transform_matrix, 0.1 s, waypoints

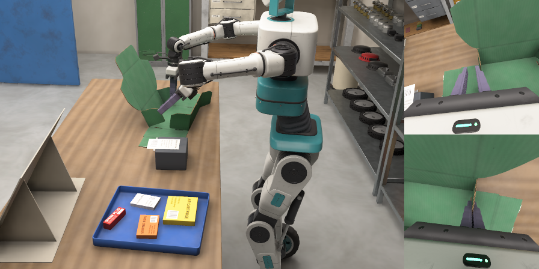R 533 -193 37, 6 0 -100, -1 -100 0, 2. L 507 87 106, 70 0 -71, -1 -100 -2, 24. Base. Camera 58 1769 868, 15 -88 -45, -98 -18 2
right matrix: 0.998 -0.009 0.064 0.533 -0.009 -1.000 -0.001 -0.193 0.064 0.001 -0.998 0.037; gripper: 0.002
left matrix: 0.714 -0.012 0.700 0.507 -0.021 -1.000 0.005 0.087 0.700 -0.018 -0.714 0.106; gripper: 0.024
base: 0.000 0.000 0.000

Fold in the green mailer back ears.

right matrix: 0.980 -0.010 0.200 0.528 -0.009 -1.000 -0.007 -0.194 0.200 0.005 -0.980 0.030; gripper: 0.000
left matrix: 0.829 -0.028 0.559 0.524 -0.050 -0.998 0.024 0.138 0.557 -0.048 -0.829 0.099
